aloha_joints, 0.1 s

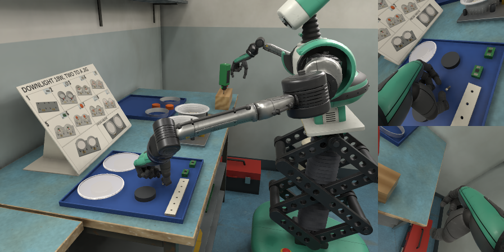R joints 141 124 -108 122 -106 75 -172, 383 -518 899, 1 -1 -100, 99 -17 1, 35, tips 15 13 125, 15 81 125, 6 43 74, -10 40 66, -22 39 59. L joints 108 80 -111 60 140 -68 -68, 502 536 802, -9 -17 -98, -80 61 -3, 6, tips 17 -32 106, 18 -62 108, 6 -44 74, -10 -40 66, -22 -39 60. Torso joints 159. Base. Camera 263 1178 1229, 22 -91 -36, -97 -24 0
[1.879, 1.392, -1.931, 1.051, 2.451, -1.179, -1.188, 0.07, 0.017, -0.032, 0.106, 0.018, -0.062, 0.108, 0.006, -0.044, 0.074, -0.010, -0.040, 0.066, -0.022, -0.039, 0.060, 2.466, 2.169, -1.887, 2.127, -1.856, 1.313, -3.001, 0.36, 0.015, 0.013, 0.125, 0.015, 0.081, 0.125, 0.006, 0.043, 0.074, -0.010, 0.040, 0.066, -0.022, 0.039, 0.059, 0.159, 0.000, 0.000, 0.000]

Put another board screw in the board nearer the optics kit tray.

[1.893, 1.449, -1.925, 1.136, 2.395, -1.084, -1.012, 0.06, 0.017, -0.031, 0.106, 0.018, -0.062, 0.107, 0.006, -0.044, 0.074, -0.010, -0.040, 0.066, -0.021, -0.039, 0.060, 2.466, 2.170, -1.887, 2.127, -1.856, 1.313, -3.001, 0.36, 0.015, 0.012, 0.125, 0.015, 0.080, 0.126, 0.006, 0.044, 0.075, -0.010, 0.041, 0.066, -0.021, 0.039, 0.059, 0.159, 0.000, 0.000, 0.000]
